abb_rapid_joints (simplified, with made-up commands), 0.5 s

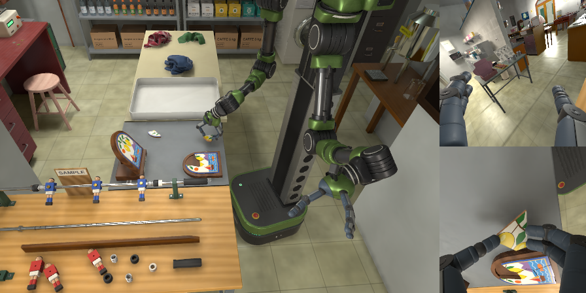R joints -36 -12 101 -43 -66 -99, 425 -58 42, 18 9 -98, -84 53 -11, 36, tips 0 -27 129, 12 26 131, -12 26 131. L joints 78 20 110 66 -99 27, 387 738 458, 79 58 -18, 47 -77 -42, 126, tips 0 75 145, 12 -74 147, -12 -74 147. Torso joints 750. Base. Camera 769 1010 1082, -26 -67 -70, -95 32 4
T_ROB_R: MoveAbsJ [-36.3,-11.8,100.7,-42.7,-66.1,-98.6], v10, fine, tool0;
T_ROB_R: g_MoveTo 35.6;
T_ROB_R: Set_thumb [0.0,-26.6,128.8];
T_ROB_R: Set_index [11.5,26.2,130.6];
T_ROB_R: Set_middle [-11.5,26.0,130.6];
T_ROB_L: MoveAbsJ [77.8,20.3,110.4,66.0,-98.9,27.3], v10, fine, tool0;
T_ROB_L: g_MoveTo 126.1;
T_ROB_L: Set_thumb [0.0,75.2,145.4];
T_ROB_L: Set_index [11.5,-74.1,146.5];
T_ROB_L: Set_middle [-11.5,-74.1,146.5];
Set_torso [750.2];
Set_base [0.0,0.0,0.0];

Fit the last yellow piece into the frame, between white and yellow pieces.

T_ROB_R: MoveAbsJ [-39.3,-7.7,97.6,-42.8,-82.7,-57.8], v80, fine, tool0;
T_ROB_R: g_MoveTo 20.7;
T_ROB_R: Set_thumb [0.0,-19.6,125.9];
T_ROB_R: Set_index [11.5,20.2,128.6];
T_ROB_R: Set_middle [-11.5,20.1,128.6];
Set_base [-0.1,0.0,0.0];
